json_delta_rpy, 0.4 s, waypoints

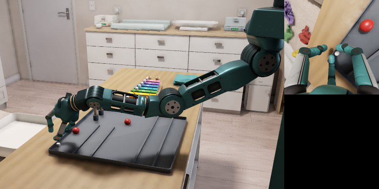R 582 540 834, 42 26 -87, -74 -46 -49, 29, tips 0 -22 152, 20 11 153, -20 12 152. Base. Camera -369 960 1366, 69 -63 -35, -67 -74 0

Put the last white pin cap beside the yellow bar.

{"arm": {"position": {"x": -12.8, "y": 7.7, "z": -22.8}, "rotation": {"roll": 0.1, "pitch": 0.1, "yaw": 0.0}, "grip": 0.19, "thumb": {"thumb_x": 0.0, "thumb_y": 0.7, "thumb_z": -0.4}, "index": {"index_x": -1.7, "index_y": -0.8, "index_z": 0.0}, "middle": {"middle_x": 1.0, "middle_y": -0.8, "middle_z": 0.0}}}
